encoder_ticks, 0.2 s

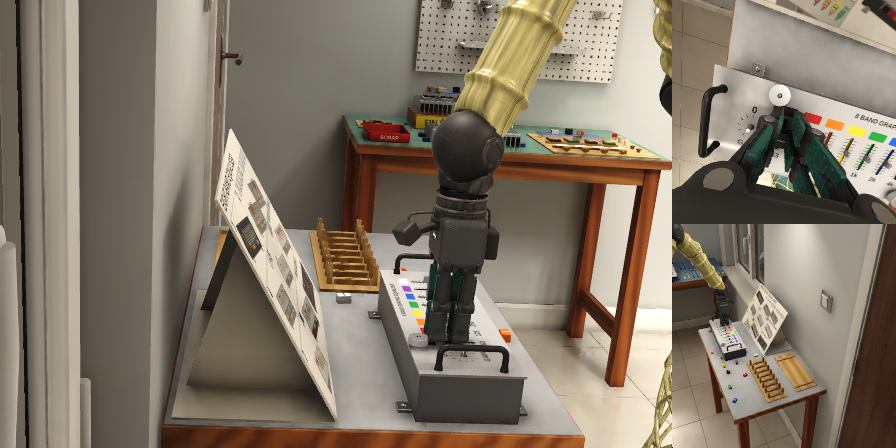R joints 135 6 -12 104 9 -31 34, 730 -369 81, 1 0 -100, -81 -59 -1, 13. Torso joints 602. Camera 1751 53 517, -83 -48 -28, -52 85 7
3584,2112,1914,3228,2146,1696,2439,13,602

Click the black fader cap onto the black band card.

3579,2112,1914,3227,2146,1699,2439,0,601
